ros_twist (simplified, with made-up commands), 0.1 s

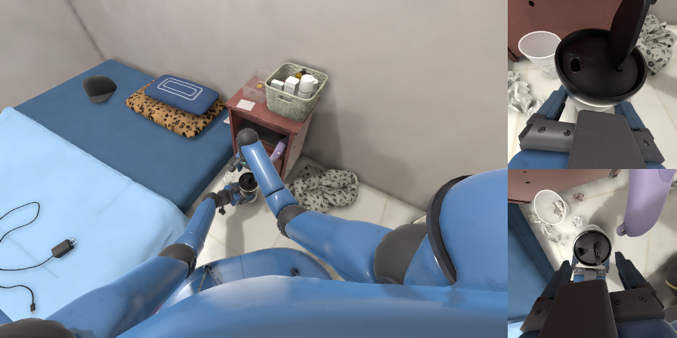R 572 -99 234, 0 0 -100, -73 -69 0, 82. L 563 -82 93, 37 -73 -58, -89 -46 0, 85. Camera 99 -16 983, 54 -12 -83, -22 -98 0

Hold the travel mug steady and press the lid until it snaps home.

right_twist: {linear: {x: 0.001, y: 0.000, z: -0.122}, angular: {x: 0.00, y: 0.00, z: 0.00}}
right_gripper: {position: 0.082}
left_twist: {linear: {x: 0.000, y: 0.000, z: 0.000}, angular: {x: 0.00, y: 0.00, z: 0.00}}
left_gripper: {position: 0.070}
